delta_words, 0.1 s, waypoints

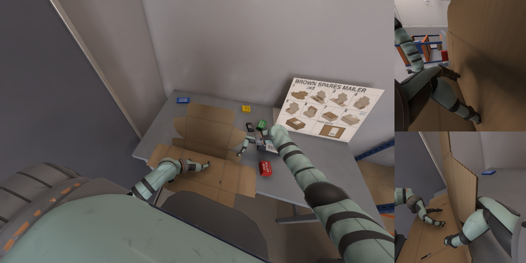R 162 564 310, -68 46 -58, -59 13 80, 61, tips 12 2 104, 19 74 105, 4 76 105. L 0 644 280, 22 70 68, -96 4 26, 81, tips 13 12 102, 18 -88 105, 3 -90 105. Base. Head 22 52. Camera 656, -1 80 60, 100 1 0

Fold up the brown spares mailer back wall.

R left 4 near 6 tipaway 7 ccw 11 tipright 2 close 1t500501500i500499500m500500500 L down 5 near 1 tipaway 0 close 7t510495501i504499499 B500500500 E503498
